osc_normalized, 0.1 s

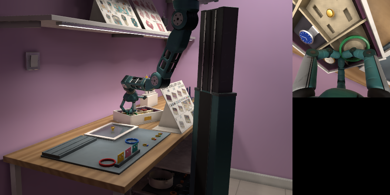R 205 -464 62, 4 -19 -98, 73 68 -10, 7, tips 0 -12 136, 10 6 137, -10 6 136. Base. Camera 783 1263 489, -37 -91 -17, -93 37 2

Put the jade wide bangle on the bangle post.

[0.000, 0.000, 0.000, 0.000, 0.000, 0.000, 1.00, 0.000, 0.000, 0.000, 0.003, 0.006, 0.003, -0.010, 0.004, 0.004, 0.000, 0.000, 0.000]
